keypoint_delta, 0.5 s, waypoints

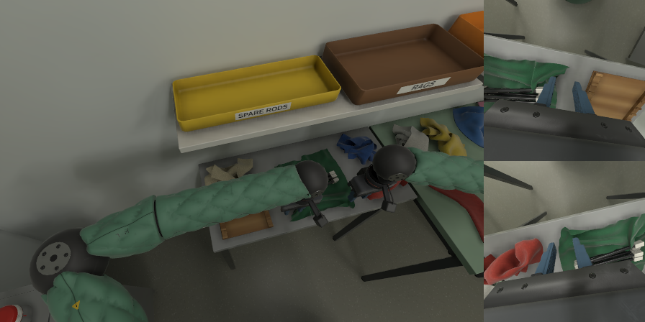R 353 687 285, 0 100 0, -97 0 -25, 33. L 142 688 244, -1 100 0, -98 -1 -21, 34. Base. Camera 748, -2 85 52, 100 3 0

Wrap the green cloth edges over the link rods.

R499513490502501498501501503 L506513498501499530497499467 B500500500
